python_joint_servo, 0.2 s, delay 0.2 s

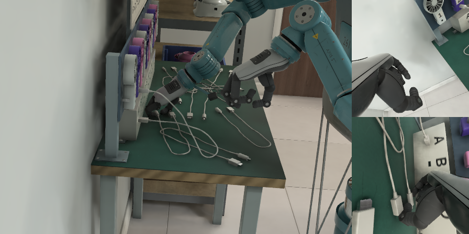R joints 73 50 -107 90 9 -43 54, 564 -338 -1, 24 -46 -86, 89 46 1, 9, tips 17 30 106, 18 64 108, 6 43 74. L joints 51 31 -46 132 27 -111 59, 446 138 210, 0 0 -100, -100 0 0, 13, tips 18 -27 106, 17 -67 107, 6 -43 75. Torso joints 290. Base. Camera 785 1090 605, -18 -90 -39, -98 17 6
right.servo_j([1.281, 0.875, -1.873, 1.564, 0.152, -0.745, 0.947])
right.gripper.move(0.009)
right.move_thumb(0.017, 0.030, 0.106)
right.move_index(0.018, 0.064, 0.108)
right.move_middle(0.006, 0.043, 0.074)
left.servo_j([0.891, 0.540, -0.806, 2.311, 0.479, -1.937, 1.037])
left.gripper.move(0.013)
left.move_thumb(0.018, -0.027, 0.106)
left.move_index(0.017, -0.067, 0.107)
left.move_middle(0.006, -0.043, 0.075)
torso.move(0.290)
base.move(0.000, 0.000, 0.000)

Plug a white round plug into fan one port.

right.servo_j([1.235, 0.786, -1.802, 1.565, 0.229, -1.064, 1.080])
right.gripper.move(0.000)
right.move_thumb(0.019, 0.044, 0.100)
right.move_index(0.020, 0.049, 0.101)
right.move_middle(0.006, 0.043, 0.069)
left.servo_j([0.893, 0.539, -0.806, 2.311, 0.479, -1.938, 1.037])
left.move_thumb(0.017, -0.027, 0.106)
left.move_middle(0.006, -0.044, 0.074)
